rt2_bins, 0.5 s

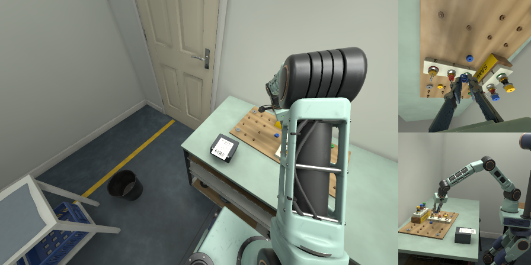R 631 95 127, 28 -45 -85, 85 53 1, 19. Base. Camera -20 181 672, 50 38 -78, 61 -80 0

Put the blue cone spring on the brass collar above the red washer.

0 69 87 127 128 128 128 229 128 128 128
